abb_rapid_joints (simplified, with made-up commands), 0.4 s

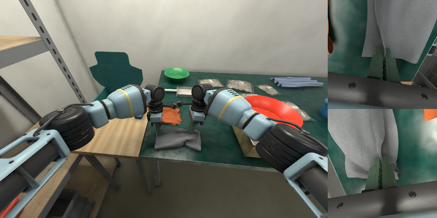R joints 103 10 -73 49 82 -98 -55, 600 -100 30, -27 10 -96, 96 5 -27, 3. L joints 107 9 -85 53 93 -91 -42, 580 63 25, -27 -11 -96, -96 -6 28, 2. Torso joints 359. Base. Head 5 42. Camera 214 7 517, 74 6 -67, 9 -100 0
T_ROB_R: MoveAbsJ [102.9,10.0,-72.9,48.9,82.1,-97.7,-54.9], v10, fine, tool0;
T_ROB_R: g_MoveTo 2.6;
T_ROB_L: MoveAbsJ [106.7,9.3,-85.2,53.2,93.2,-91.1,-42.4], v10, fine, tool0;
T_ROB_L: g_MoveTo 2.2;
Set_torso [358.9];
Set_base [0.0,0.0,0.0];
Set_head [4.9,42.1];

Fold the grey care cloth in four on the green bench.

T_ROB_R: MoveAbsJ [105.0,11.0,-74.0,54.6,79.7,-99.5,-50.5], v60, fine, tool0;
T_ROB_R: g_MoveTo 0.0;
T_ROB_L: MoveAbsJ [108.5,9.7,-87.0,54.6,94.6,-90.6,-41.2], v30, fine, tool0;
T_ROB_L: g_MoveTo 5.2;
Set_base [0.2,0.1,0.0];
